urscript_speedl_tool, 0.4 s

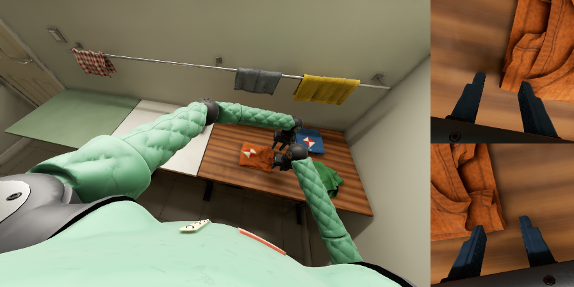R 363 777 385, -7 99 13, 97 10 -22, 40. L 398 776 527, -12 99 -8, -96 -10 25, 40. Base. Camera 826, 0 81 59, 100 1 0

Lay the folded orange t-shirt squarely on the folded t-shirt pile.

speedl(in_tool([0.009, -0.046, -0.010, -0.07, 0.00, 0.01]), a=5) # right
rq_move(124) # right
speedl(in_tool([0.001, 0.047, -0.011, 0.07, -0.01, -0.01]), a=5) # left
rq_move(125) # left
set_base([0.000, 0.000, 0.000])
